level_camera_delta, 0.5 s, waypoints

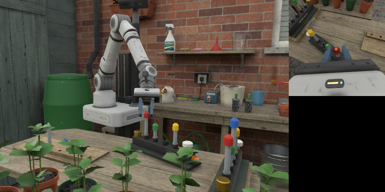R 8 215 943, -4 67 -74, -100 -1 5, 34. Camera 373, 0 15 99, 100 -1 0

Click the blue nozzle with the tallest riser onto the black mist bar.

R498480500500500500500
